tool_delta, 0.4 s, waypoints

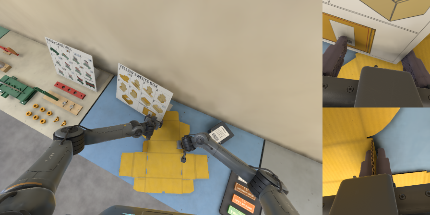R 140 925 76, -5 100 3, 100 5 -3, 7. L -44 900 259, 15 84 51, 91 8 -41, 94. Base. Camera 944, 0 93 36, 100 0 0

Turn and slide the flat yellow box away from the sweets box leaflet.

R480514505495497500493 L506478514501500500499 B500500500
